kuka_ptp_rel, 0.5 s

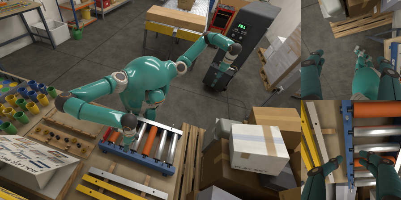R joints 93 90 -68 119 -72 90 96, 385 -296 184, -3 4 -100, -71 70 5, 38, tips 0 -28 145, 12 28 147, -12 27 147. L joints 63 133 -28 117 -47 99 -43, 253 418 337, 0 0 -100, 45 -89 0, 126, tips 0 75 145, 12 -74 147, -12 -74 147. Torso joints 468. Base. Camera 698 -438 930, -55 39 -73, 46 88 12

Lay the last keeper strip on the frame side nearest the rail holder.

R: PTP_REL {A1 -1.90, A2 -0.39, A3 -3.59, A4 -23.75, A5 -2.98, A6 2.01, A7 -24.67}
R: GRIP(38.6)
L: PTP_REL {A1 0.08, A2 0.08, A3 -0.03, A4 0.01, A5 0.04, A6 0.01, A7 -0.03}
